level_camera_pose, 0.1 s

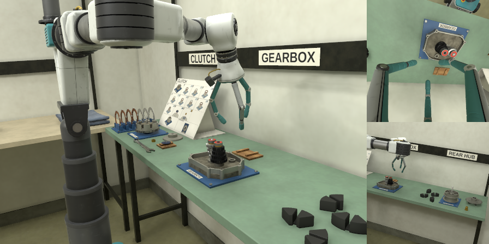R 157 220 949, 16 95 27, -17 -24 96, 69, tips 0 -41 199, 35 20 200, -35 20 199. Base. Camera 416, -1 22 97, 100 6 0
R539555487516595527483476596069t500500500i500500500m500500500 B500500500

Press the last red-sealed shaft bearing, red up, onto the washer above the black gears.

done
